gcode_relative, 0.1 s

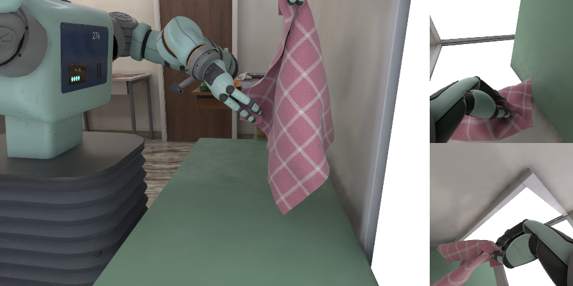R 523 -142 361, -1 0 -100, 63 -77 0, 0, tips 12 35 103, 18 47 105, 3 47 105. L 465 -94 175, 72 19 -67, -25 97 0, 0, tips 11 -34 106, 18 -43 106, 2 -40 106. Base. Camera 489 -668 297, -15 95 -29, 99 15 -1

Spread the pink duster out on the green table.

T1 G91 G1 X2.4 Y-3.1 Z-2.2
T2 G91 G1 X-6.7 Y-3.8 Z3.3 A-0.5 B1.3 C-0.4 S0.0
